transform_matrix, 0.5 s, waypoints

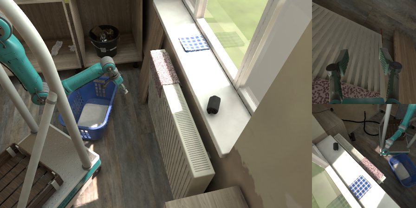R 703 -296 692, 23 -20 -95, 31 94 -12, 60. Camera -91 -977 1813, 56 30 -77, 53 -85 5
matrix: -0.921 0.312 0.232 0.703 0.270 0.942 -0.199 -0.296 -0.280 -0.121 -0.952 0.692; gripper: 0.060

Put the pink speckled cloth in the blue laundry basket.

matrix: -0.755 0.565 0.333 0.807 0.485 0.822 -0.297 -0.372 -0.442 -0.063 -0.895 0.848
